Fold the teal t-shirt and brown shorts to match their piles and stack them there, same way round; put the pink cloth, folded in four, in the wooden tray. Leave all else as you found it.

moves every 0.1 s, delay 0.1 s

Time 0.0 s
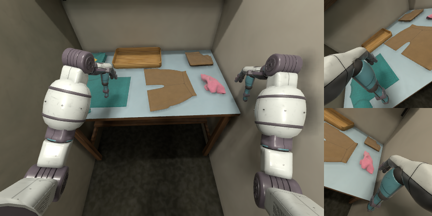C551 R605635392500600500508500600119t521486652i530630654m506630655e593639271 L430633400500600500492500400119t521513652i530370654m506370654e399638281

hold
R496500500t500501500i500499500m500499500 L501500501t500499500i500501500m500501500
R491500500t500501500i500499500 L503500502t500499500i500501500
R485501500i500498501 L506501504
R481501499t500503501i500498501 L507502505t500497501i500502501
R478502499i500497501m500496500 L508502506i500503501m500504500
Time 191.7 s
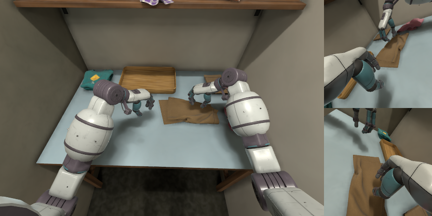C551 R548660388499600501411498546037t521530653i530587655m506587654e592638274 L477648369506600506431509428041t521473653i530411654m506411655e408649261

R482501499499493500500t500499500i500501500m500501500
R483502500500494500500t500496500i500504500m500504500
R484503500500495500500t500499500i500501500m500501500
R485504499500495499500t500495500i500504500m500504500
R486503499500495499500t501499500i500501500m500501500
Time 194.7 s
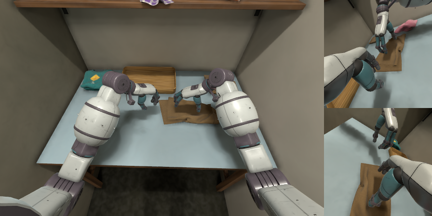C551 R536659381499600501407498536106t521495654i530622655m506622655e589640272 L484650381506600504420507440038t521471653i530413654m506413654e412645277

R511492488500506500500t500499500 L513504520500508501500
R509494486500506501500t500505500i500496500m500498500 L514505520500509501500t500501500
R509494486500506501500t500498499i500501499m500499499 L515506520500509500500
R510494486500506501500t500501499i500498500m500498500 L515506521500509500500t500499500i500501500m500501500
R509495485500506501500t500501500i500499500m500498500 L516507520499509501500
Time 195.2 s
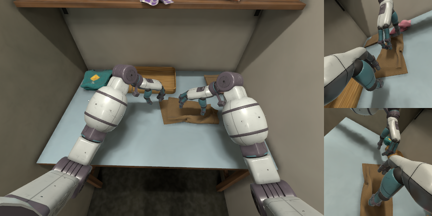C551 R541655374498600501411497546102t521497654i530619655m506620654e593643264 L492653392505600503411505454036t521470653i530414654m506414654e418639290

R509496485500506500500t501510501i500493501m500496500 L516507520499509501500
R508497485500506500500t500501500i500499500m500499500 L517507520500509501500
R508499484500507501500t500503500i500499500m500499500 L518507520500508501500
R507499483500506501500t500495499i500503499m500502500 L520508521500507502500
R507499483500506500500m500501500 L522508521500507501500
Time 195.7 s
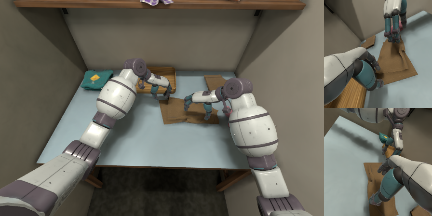C551 R545653366497600502417496555096t521501654i530616655m506617654e595645255 L500657401503600500405503468034t522469653i530415654m506415654e424634301

R507498483500506500500 L523508521500506501500e513482525
R506499483500506500500 L521509520501506501500e510480524
R504499483500505500500 L517510517501506502500
R504498484500505500500e498504482 L515510513500505501500
R505500484500505501500 L512512508500505501500
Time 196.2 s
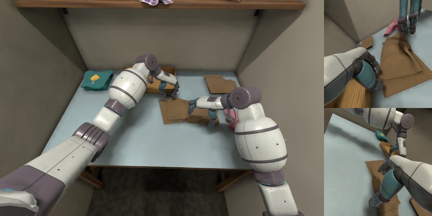C551 R549652356497600503424496565100t521498653i530618654m506618654e596648242 L512662413499600500402499481034t522469653i530415654m506415654e435623315

R504501485500505501500 L508512505501505501500
R504499486500504500500 L504512503
R503499487500503500500 L502514501500501500500
R502500488500503500500 L501515500
R502500490500503500500 L501515500
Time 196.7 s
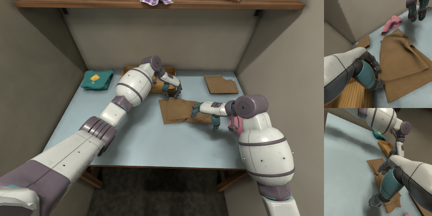C551 R551652349496600503429495570100t521498653i530618654m506618654e596650233 L515669415498600499401498486034t522469653i530415654m506415654e439622316

R502500491500503500500 L501513500
R501500493500503500500 L500511500
R500500496 L500507500
hold
hold
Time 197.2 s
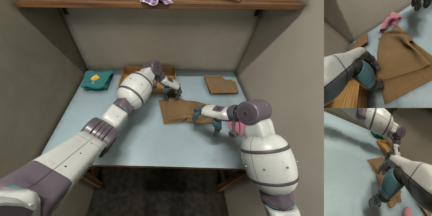C551 R551652345496600504432495573100t521498653i530618654m506618654e596651230 L515675415498600500401498486034t522469653i530415654m506415654e440622316

Lt500498500i500501500m500502500
L501500500t500497500m500501500
L502500500t501490498i500506499m500503499
L503500500t500498500i500502500m500502500
L503500501t500497500i500504500m500505500
Lt499499501i500503501
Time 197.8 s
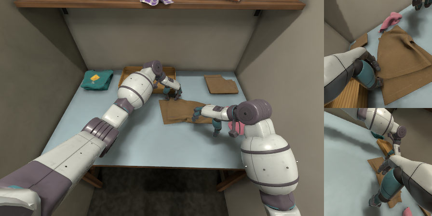C551 R551652345496600504432495573100t521498653i530618654m506618654e596651230 L516675415498600500401498486025t522463653i530418654m506417654e441622316

L502500500m500505500
L503500500t499496500i500505500m500505500
L503500500t500498499i500503499m500501500
Lt501488497i500508498m500503499
L502500500t502481494i500513496m500505498
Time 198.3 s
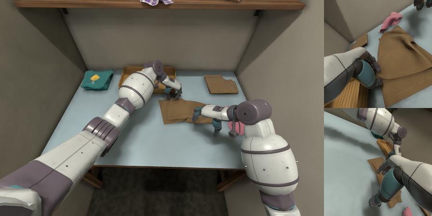C551 R551652345496600504432495573100t521498653i530618654m506618654e596651230 L517675415498600500401498486016t521460653i530424654m506423654e442622316

L503500501t502478493i500514495m500507497
L503500501
L502500500m500504499
L502500500i499509497
L502500500t502490496
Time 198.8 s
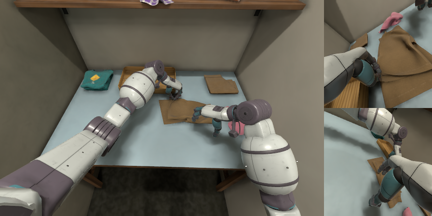C551 R551652345496600504432495573100t521498653i530618654m506618654e596651230 L518675415498600500401498486000t522446649i530431652m506431651e443622317

Li499510497m501502500
Lt502489496i500511497
hold
Lt502488496i500511496m500502499
Lt502487496i499511496
